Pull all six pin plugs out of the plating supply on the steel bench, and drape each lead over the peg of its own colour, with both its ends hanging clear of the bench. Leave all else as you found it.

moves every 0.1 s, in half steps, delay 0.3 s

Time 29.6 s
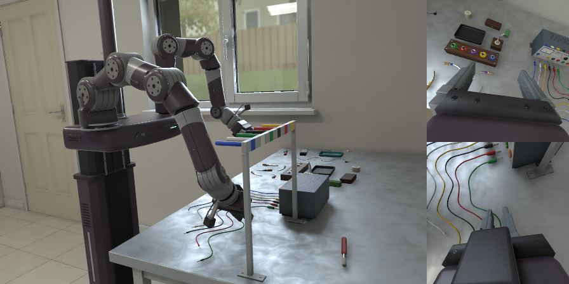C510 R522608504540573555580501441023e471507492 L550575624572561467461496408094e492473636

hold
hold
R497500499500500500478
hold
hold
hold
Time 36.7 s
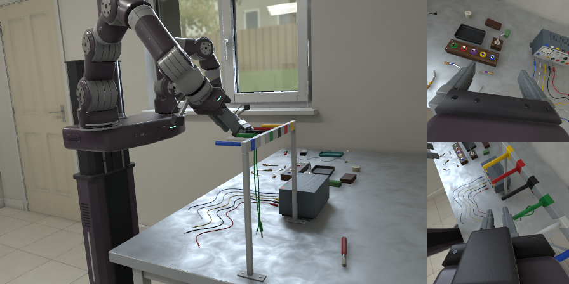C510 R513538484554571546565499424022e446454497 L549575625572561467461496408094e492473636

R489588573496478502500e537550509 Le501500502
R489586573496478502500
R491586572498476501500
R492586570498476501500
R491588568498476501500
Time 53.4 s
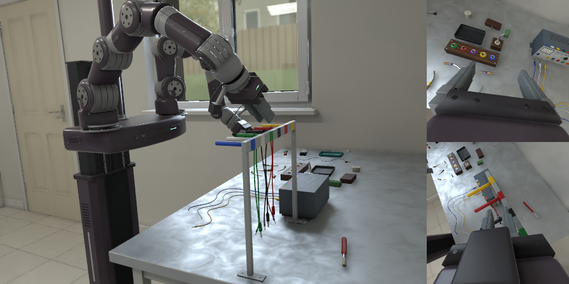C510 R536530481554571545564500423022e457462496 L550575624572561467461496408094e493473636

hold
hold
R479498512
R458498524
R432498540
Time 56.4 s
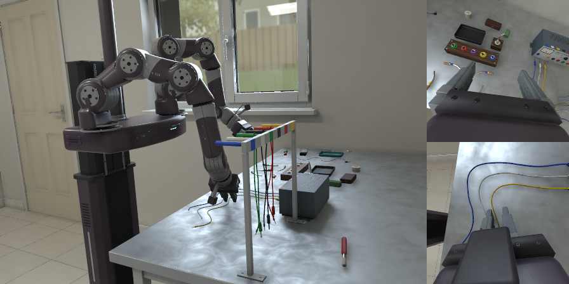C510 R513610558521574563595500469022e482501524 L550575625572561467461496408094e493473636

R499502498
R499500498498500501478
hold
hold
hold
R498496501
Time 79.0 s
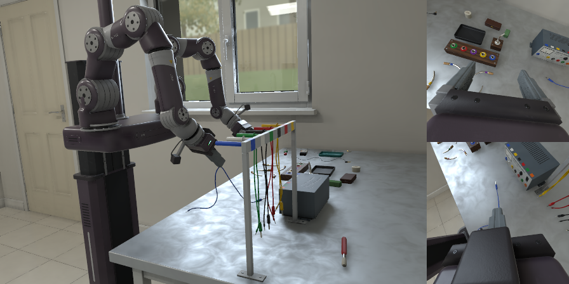C510 R506569522554571544563500423000e456463510 L550575625572561467461496408094e494473637

R489468390500500500500
R489468389
R489466390
R490464392500500500500
R490458401
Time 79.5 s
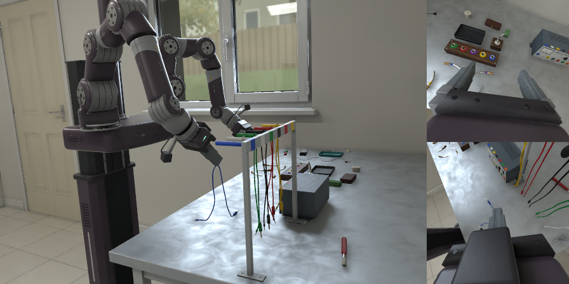C510 R503560494554571545564500423000e449460495 L550575624572561467461496408094e494473637

R490450410499500498500
R492442425
R494438439
R495436450500500500500
R496436458
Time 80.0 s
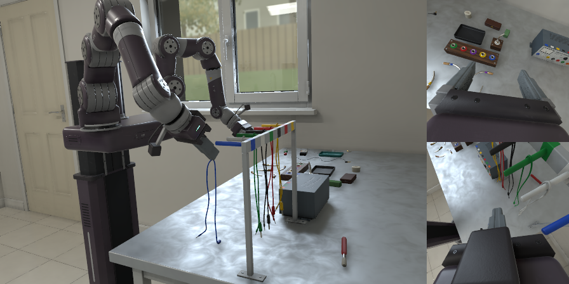C510 R501549467554571545564500423000e443462485 L550575624572561467461496408094e494472637

R496444467
R497458475
R498476486
hold
hold
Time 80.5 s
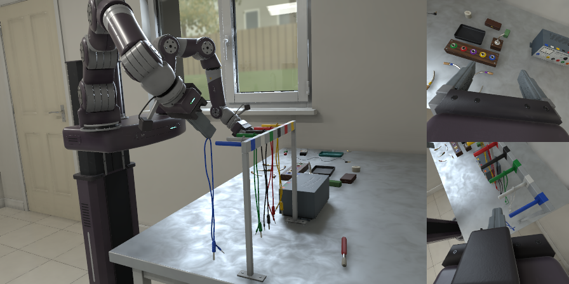C510 R500533455554571545564500423000e440460483 L550575624572561467461496408094e494472637

hold
hold
R498498501
hold
hold
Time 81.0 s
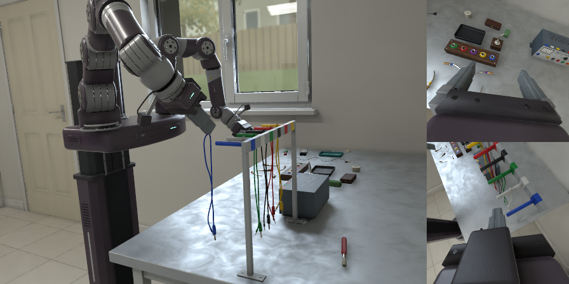C510 R500531454554571545564500423000e439460482 L550575624572561467461496408094e494472637

hold
hold
R507500497
R516500491
R522500486
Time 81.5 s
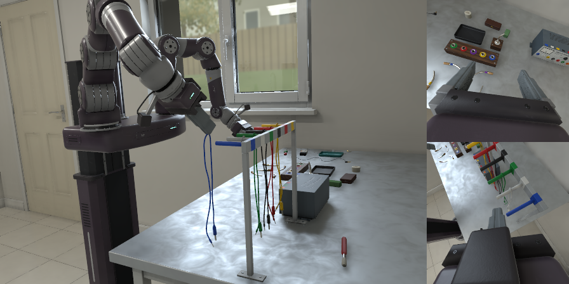C510 R500531454554571545564500423000e439460482 L550575624572561467461496408094e494472637

R527500483
R529500482
R532500483
R536502482
R537504479
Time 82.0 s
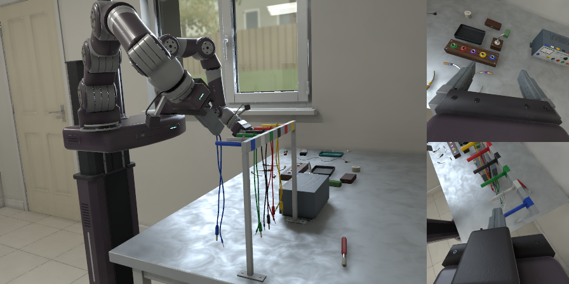C510 R505532450554571545564500423000e442465480 L550575624572561467461496408094e494472637

R531510481
R525512487499502498522
R513508494
R504502498
R498498501500500500500
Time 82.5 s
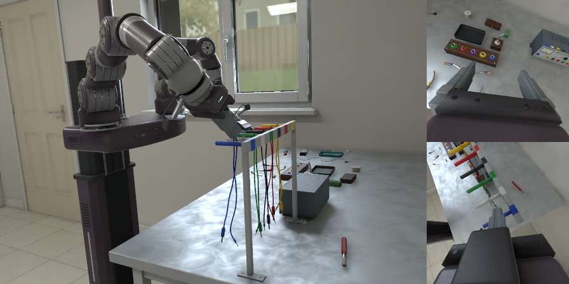C510 R514534445554571545564500423000e448475476 L550575624572561467461496408094e494472637

hold
R498490501
R498482501
R498478501
R499480503
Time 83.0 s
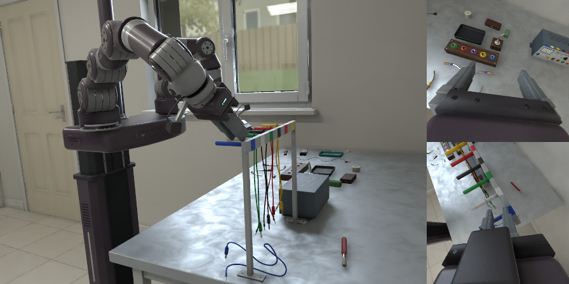C510 R515534444554571545564500423022e449477475 L550575624572561467461496408094e493472637

R499486503
hold
hold
hold
hold
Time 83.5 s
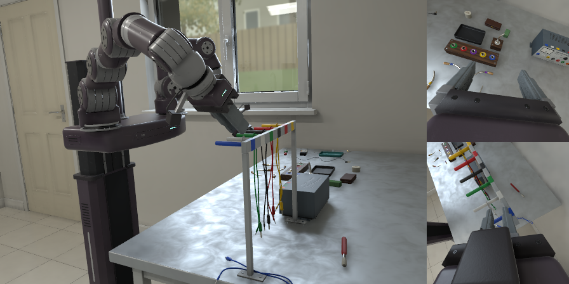C510 R516530444554571545564500423022e449476475 L550575624572561467461496408094e494472637

hold
hold
hold
hold
hold
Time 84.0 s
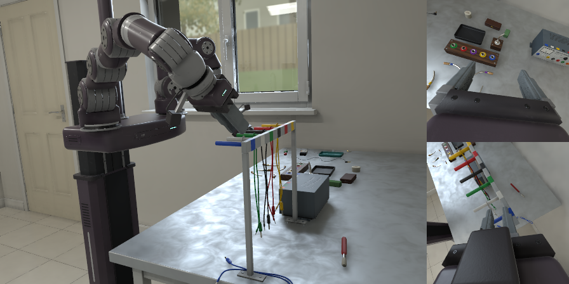C510 R515530444554571545564500423022e449476475 L550575624572561467461496408094e494472637

hold
hold
hold
hold
hold
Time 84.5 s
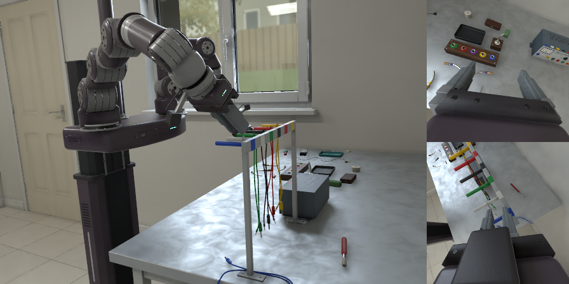C510 R516530444554571545564500423022e449476475 L550575624572561467461496408094e494472637

hold
hold
hold
hold
hold
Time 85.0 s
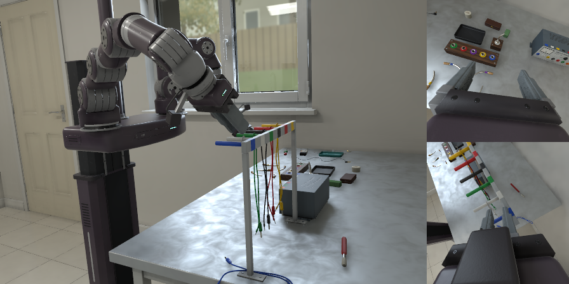C510 R516530444554571545564500423022e449476475 L550575624572561467461496408094e494472637

hold
hold
hold
hold
hold
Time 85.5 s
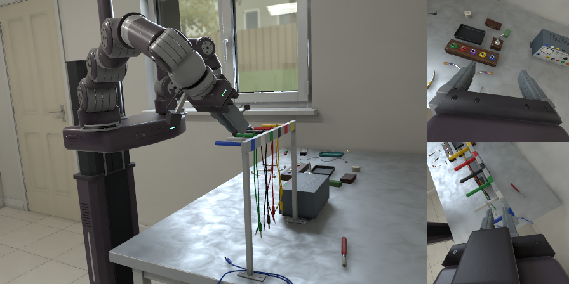C510 R516530444554571545564500423022e449476475 L550575624572561467461496408094e494472637

hold
hold
hold
hold
hold
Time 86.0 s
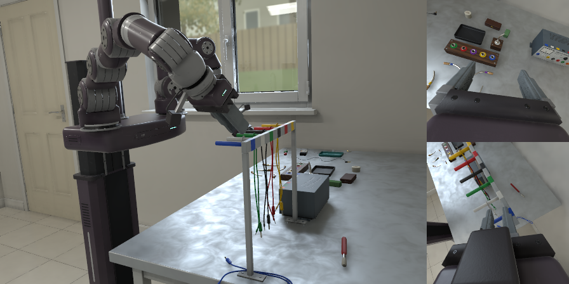C510 R516530444554571545564500423022e449476475 L550575624572561467461496408094e494472637

hold
hold
hold
hold
hold
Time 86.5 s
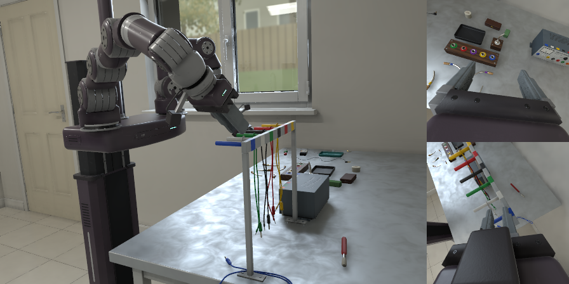C510 R516530444554571545564500423022e449476475 L550575624572561467461496408094e494472637

hold
hold
hold
hold
hold
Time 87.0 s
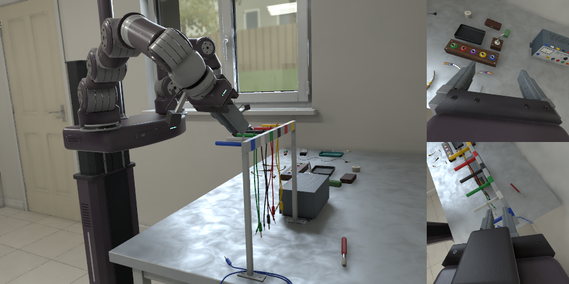C510 R516530444554571545564500423022e449476475 L550575624572561467461496408094e494472637

hold
R483496510500506500500
R463496519500512500500
R440494532499518498500
R425498543500524500500
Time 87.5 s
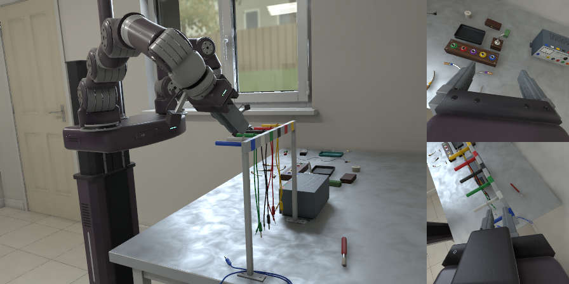C510 R515531445554571545564500423022e449476475 L550575624572561467461496408094e494472637

R422506547501532502500
R431516542501534502500
R451530531499536503500
R470542520499536503503
R483550512501536502500
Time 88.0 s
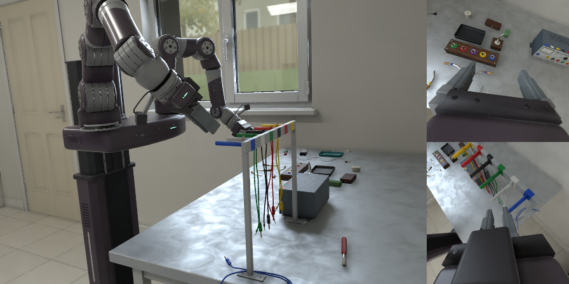C510 R499531454564570531544500410022e437456486 L550575624572561467461496408094e493472637

R493554508501536502503
R497556508500536500500
R498556505500536500500
R496556506498538501500
R496556506498536501503
